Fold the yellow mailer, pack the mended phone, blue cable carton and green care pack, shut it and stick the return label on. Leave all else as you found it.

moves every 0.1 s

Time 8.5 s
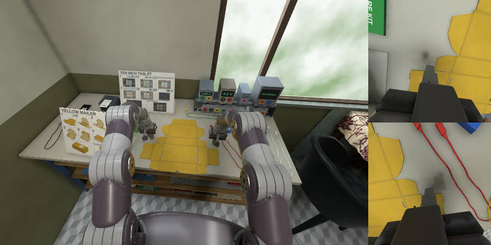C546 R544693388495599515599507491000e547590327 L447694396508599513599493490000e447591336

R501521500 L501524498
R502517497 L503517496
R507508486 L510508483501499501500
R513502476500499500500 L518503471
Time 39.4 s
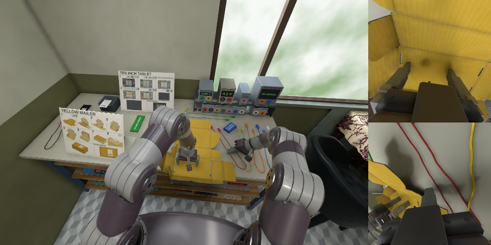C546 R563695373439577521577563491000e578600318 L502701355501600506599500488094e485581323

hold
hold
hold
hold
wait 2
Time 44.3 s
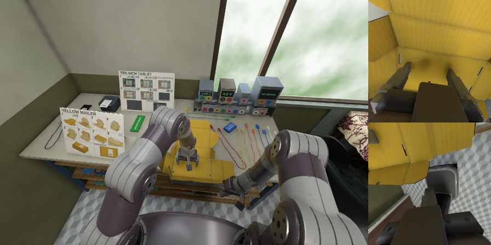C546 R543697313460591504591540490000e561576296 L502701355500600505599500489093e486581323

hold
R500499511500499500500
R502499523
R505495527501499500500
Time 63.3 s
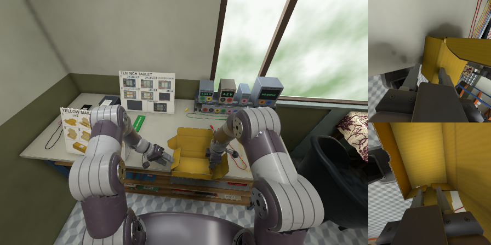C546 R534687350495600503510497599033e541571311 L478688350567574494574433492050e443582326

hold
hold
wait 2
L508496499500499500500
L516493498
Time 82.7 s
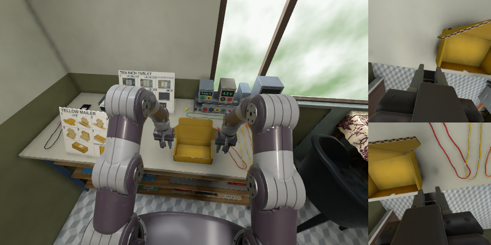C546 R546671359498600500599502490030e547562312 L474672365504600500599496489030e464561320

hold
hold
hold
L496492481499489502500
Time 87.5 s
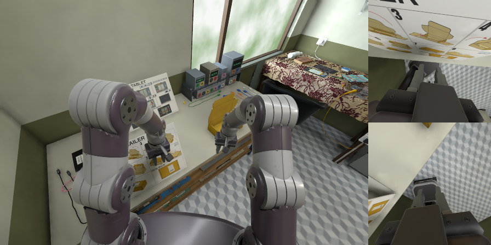C546 R547672359498600500599502490030e548563313 L468662337495600495589507546030e463547301

hold
hold
hold
hold
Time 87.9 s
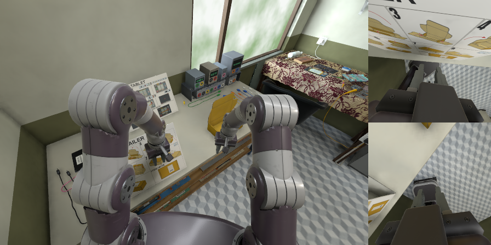C546 R546673359498600500599502490030e547563313 L468662336495600495589507546030e462547301

L480498487500500500540
L461497475501501500540
L452496470501501500540
Re501501501 L451496470500501500524e478494476
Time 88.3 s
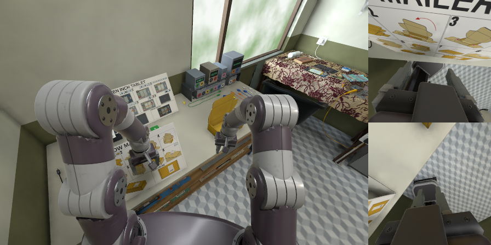C546 R546672359498600500599502490030e548563313 L453661327496600496589506545094e456543295

L452497471e480497474
Re500502500 L453497471e482500474
L452497471500501501500
L451497471
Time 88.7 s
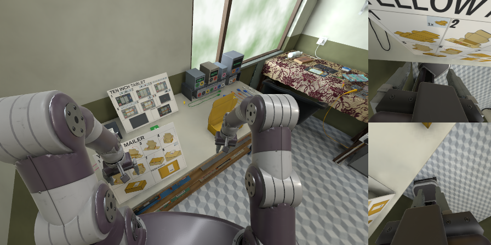C546 R546672359498600500599502490030e548562313 L432659315497600497590504544094e447542284

L450498472499501501500
L450498474498501501500
L449499476499501500500
L448501480499501500500
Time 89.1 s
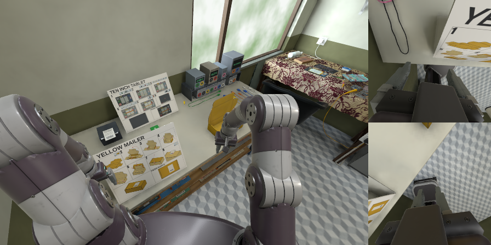C546 R546672359498600500599502490030e548562313 L411659305499600497590503543094e439542280

L447505487500501500500
L447509497501501501500
L451515511503500502500
L457520523505499503500
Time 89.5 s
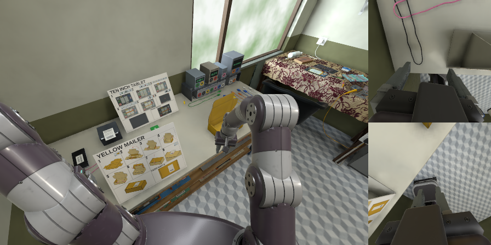C546 R547672359498600500599502490030e548562313 L390665307499600500591501542094e424547284

L462522532507498503500
L466523538508497504500
L468523541508496504500
L469523541508496504500
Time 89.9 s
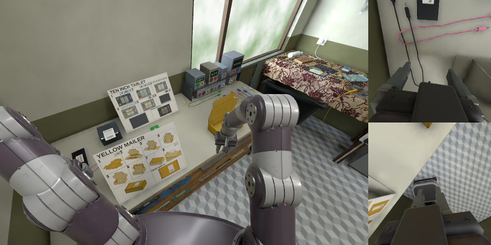C546 R547672359498600500599502490030e548562313 L376675323495599509588500547094e412558293

L469523542507496504500
L469522542507496504500
L469521541507496504500
L469521541506497503500
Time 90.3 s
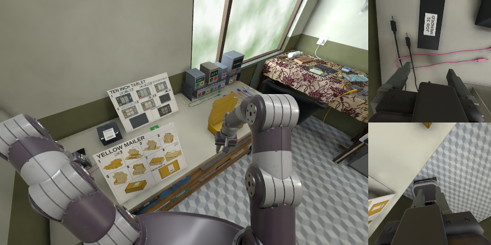C546 R547672359498600500599502490030e548562313 L363685340490598517586500552094e403571302

L468521541505496503500
L467521540505496503500
L467520540504496503500
L469518537504497503500
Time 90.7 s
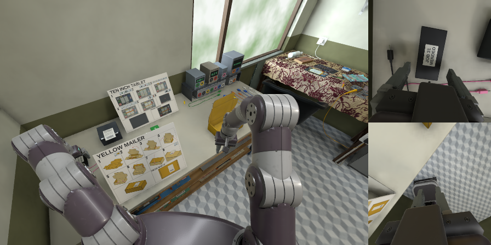C546 R547672359498600500599502490030e548562313 L349695357486597521583500556094e397589310

L481511523503498502500
L493503508
hold
hold
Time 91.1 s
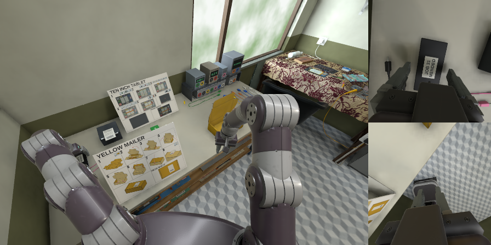C546 R547672359498600500599502490030e548562313 L345697361485596523582500557094e395597312

hold
hold
L501499500
hold
L501498500
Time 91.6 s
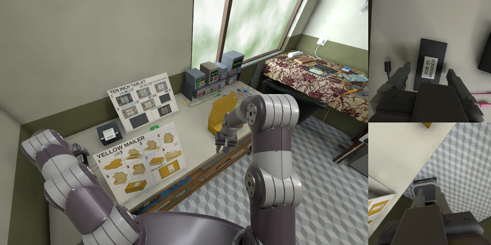C546 R547672359498600500599502490030e548562313 L345697361484596523582500557094e395597312

hold
hold
hold
L500505500
L500511501
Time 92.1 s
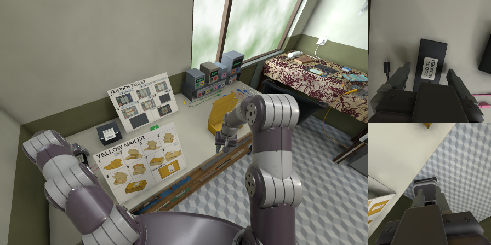C546 R547672359498600500599502490030e548562313 L345698361485596523582500557094e395598313

L500511501
L500507500500500501500
L501503499
hold
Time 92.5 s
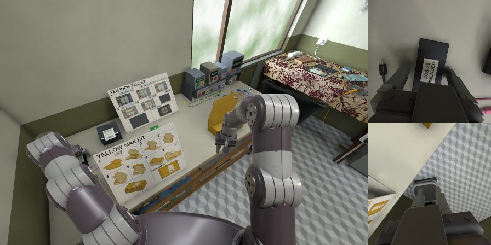C546 R547672359498600500599502490030e548562313 L344701362484596523582500557094e395601313

hold
hold
L501501499500500500493
hold
hold
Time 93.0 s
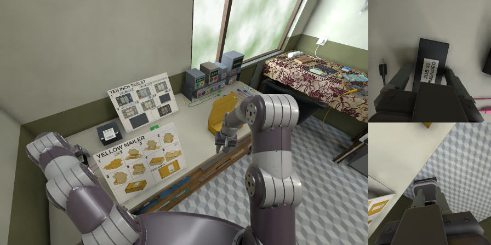C546 R547672359498600500599502490030e548562313 L344701362484596523582500557087e394601313

L502501499499500500493
hold
L501501499500500500493
hold
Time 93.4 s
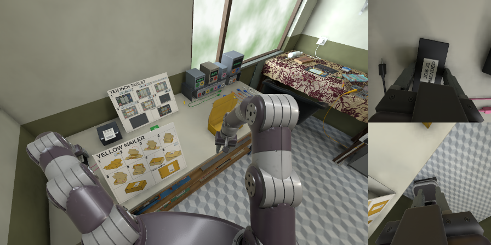C546 R546672359498600500599502490030e548562313 L345701362484596522582500557073e395601313

L501501499500500501493
hold
hold
hold
L501501499500500500493
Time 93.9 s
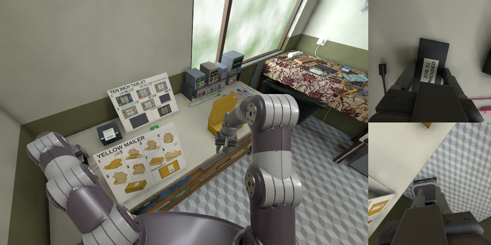C546 R547672359498600500599502490030e548562313 L345701362484596523582500557071e395601314

L501501499500500500504
hold
hold
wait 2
L505482499499500500500
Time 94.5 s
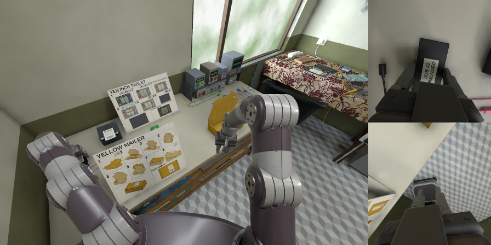C546 R546672359498600500599502490030e548562313 L345701362484596523582500558071e395601314

L512464499499500499500
L523455500498499497500
L534458499496498495500
L538461500496498494500
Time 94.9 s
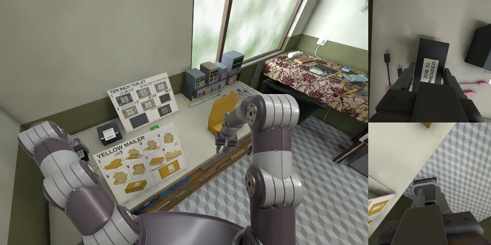C546 R547672359498600500599502490030e548562313 L353686362487597519581499559071e401586313

L538463501496498493500
L538463500496497493500
L535465500496498494500
L523477499497499496500
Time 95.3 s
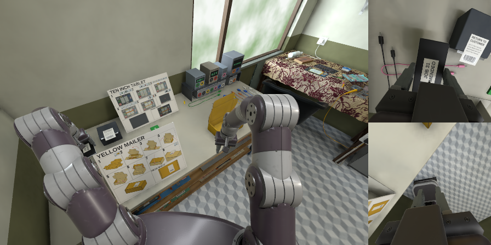C546 R547672359498600500599502490030e548562313 L369672362495599513579495562071e409574312

L510490499
hold
hold
hold
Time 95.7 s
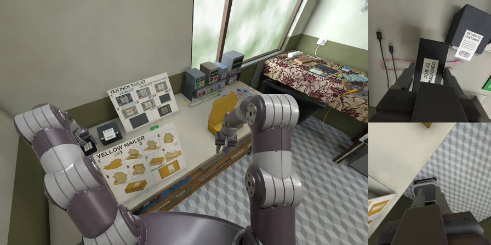C546 R547672359498600500599502490030e548562312 L371670362497599512578495562071e411572312

hold
L501497498
L502497498
hold
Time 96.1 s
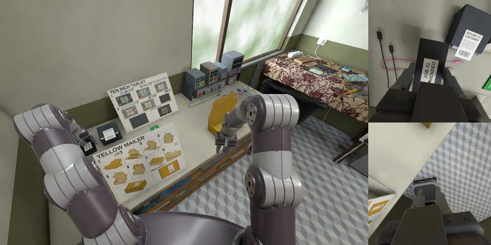C546 R547672359498600500599502490030e548562313 L371669362497599512578495562071e411572312

hold
hold
B501499500
B505495500
B510490500
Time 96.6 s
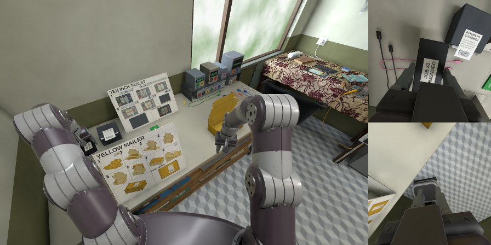C546 R547672359498600500599502490030e549562313 L371669362497599512578495562071e411572313

B515484500
B520479500
B525474500
B530469500
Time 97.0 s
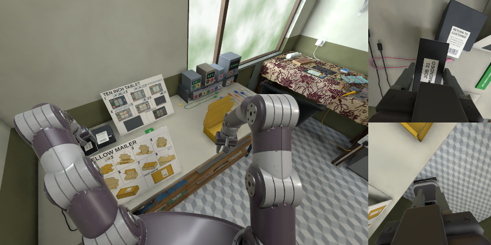C546 R547672359498600500599502490030e549562313 L372669363497599512578495562071e411572312

B534465500
L501498499 B537461500
B540458500
B544454500
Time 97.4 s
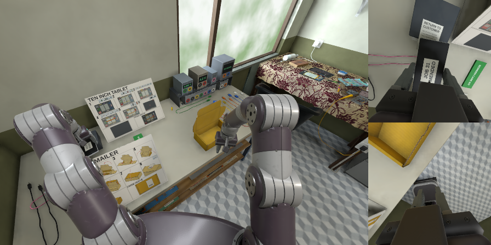C546 R547672359498600500599502490030e549562313 L371669362497599512578495562071e411572312

B546452500
B548450500
B550448500
B551447501
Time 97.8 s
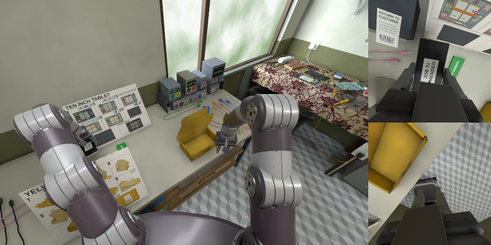C546 R547672359498600500599502490030e548562313 L371669362497599512578495562071e411572312

B550448501
B550448500
B549449500
B548450500
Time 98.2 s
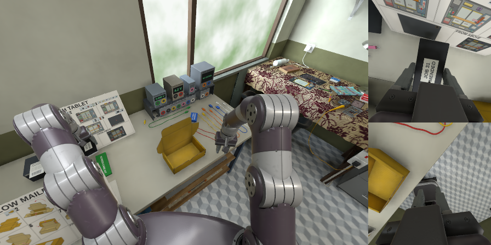C546 R547672359498600500599502490030e548562312 L371669362497599512578495562071e411572312

B546452500
B544454500
B541457500
B538461500
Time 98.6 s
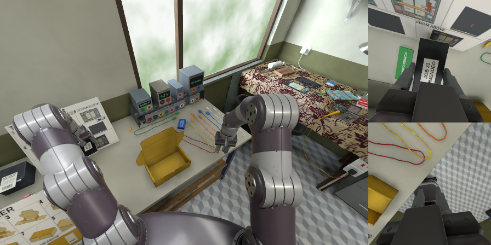C546 R546672358498600500599502490030e547562312 L371669362497599512578495562071e410572311

B534465500
B529470500
B525474500
B520479500
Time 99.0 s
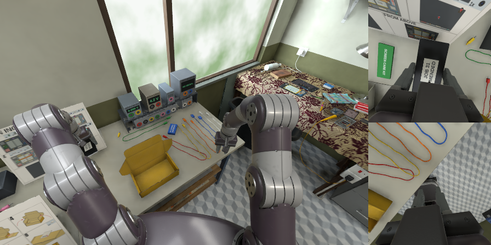C546 R546672358498600500599502490030e547562312 L371669362497599512578495562071e410572311

B515484500
B510489500
B505495500
hold
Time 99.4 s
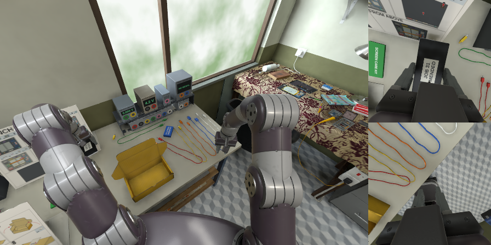C546 R546672358497600500599503490030e547562312 L371669362497599512578495562071e410572311

hold
hold
hold
hold
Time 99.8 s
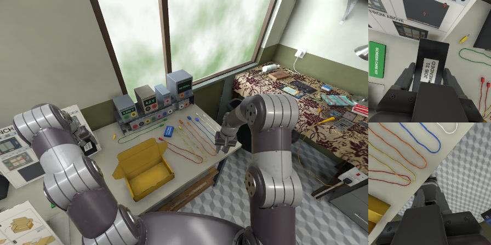C546 R547672359498600500599502490030e548562313 L371669362497599512578495562071e411572312

hold
hold
L508499477494508504500
L515499456488517507500
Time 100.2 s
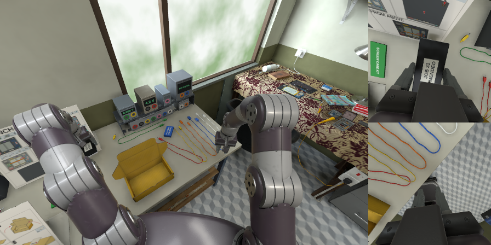C546 R547672359498600500599502490030e548562312 L372670359495600509581499559071e412570311

L519499447486521506500
L520499446485521503500
L520500445486522500500
L521501445486523498500
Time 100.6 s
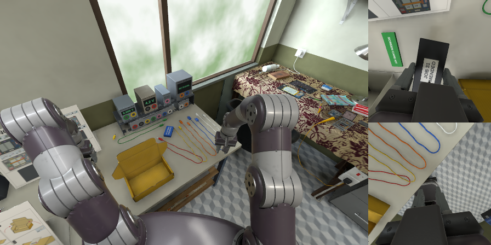C546 R546672359498600500599502490030e548562313 L380670337490599492595512529071e417561305

L522500445487523496500
L525500446488523494500
L528499448490523491500
L529498450491523489500
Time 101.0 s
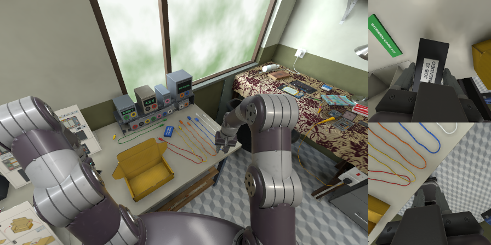C546 R547672359498600500599502490030e548562313 L390670315493598479600506494071e421556298

L533498454494522488500
L537498460496522487500
L542499468500522486500
L546500477503521485500
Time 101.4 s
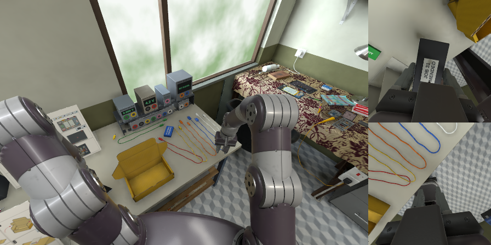C546 R546672359498600500599502490030e548562313 L405670298504597475591487462071e425551292

L550501490507520485500
L554502502510519486500
L555504514513517488500
L553506524515514490500
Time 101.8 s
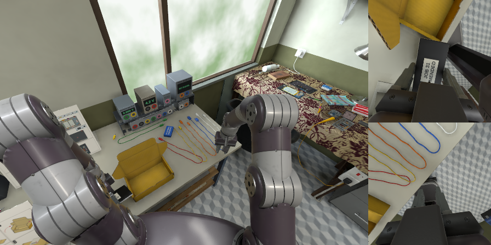C546 R546672359498600500599502490030e548562313 L427671299516598486574479436071e431549291

L549507531516512493500
L545507536516510495500
L543507539515508496500
L539508541514507498500
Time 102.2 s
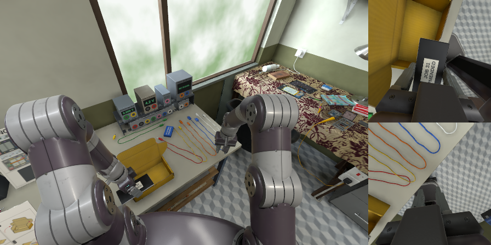C546 R546672359498600500599502490030e548562313 L444675311521598501563487423071e440552294

L530512543513506499500
L519514541510504499500
L509508526506502499500
hold
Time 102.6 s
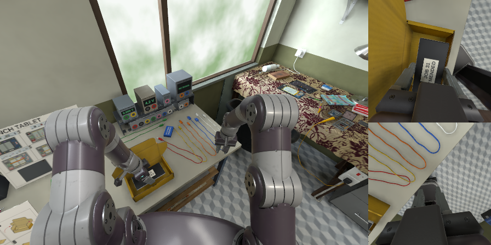C546 R546672359498600500599502490030e548562313 L454681329523596514556499417071e446560297

hold
L501499498
hold
hold
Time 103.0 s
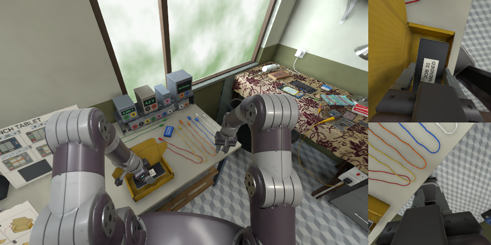C546 R546672359498600500599502490030e548562313 L455681329523596515556500417071e446560297

hold
hold
L499499499
L498500499
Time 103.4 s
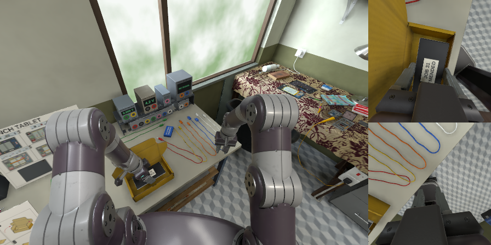C546 R546672359498600500599502490030e548562313 L455681329523596515556500417071e446560297

hold
hold
hold
L498512503501500500500
L496527507501501500500
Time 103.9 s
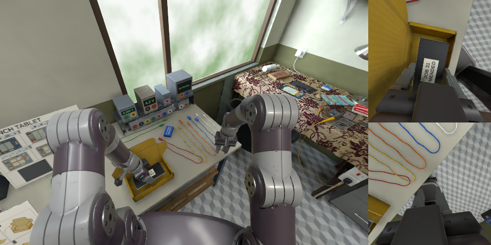C546 R546672359498600500599502490030e548562313 L454682330523596515556500417071e446562298

L497534505
L498533502
L499526500
L500517499
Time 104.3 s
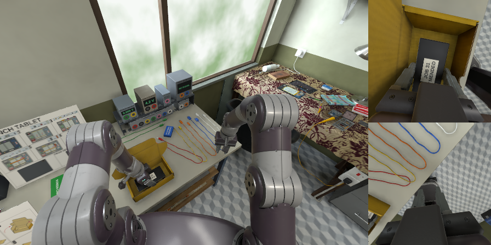C546 R546672359498600500599502490030e548562313 L453698331523596515555500417071e444575302

L500508499
hold
hold
L500501500501500500510
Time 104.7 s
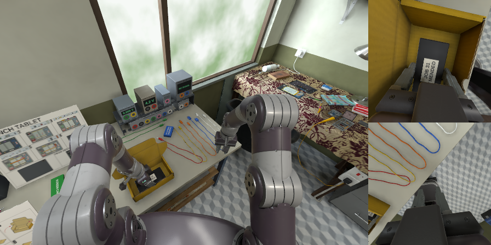C546 R546672359498600500599502490030e548562313 L453700332523596515556500417071e444577303

hold
L501501499
hold
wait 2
L501497498
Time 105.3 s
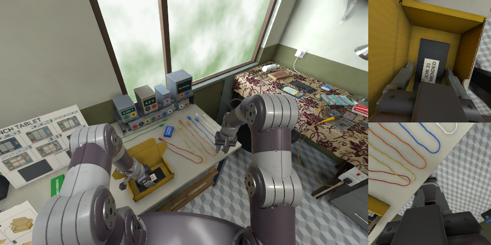C546 R546672359498600500599502490030e548562313 L453700332523596516556500417081e444578302

L501477498
L502456498
L508450490500499500500
L517456484499498499500
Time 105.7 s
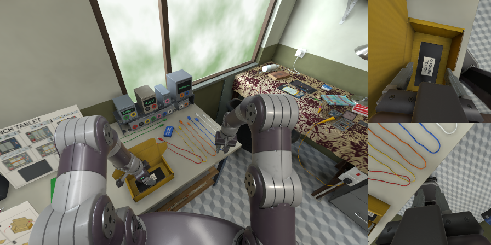C546 R546672359498600500599502490030e548562313 L453688331523596516556501417081e446564297

Re501500500 L533470494495493497500e517471499
Re501500500 L545483510492486495500e521483522
Re501500500 L550491522490483495500e526491533
L549494526490482497500
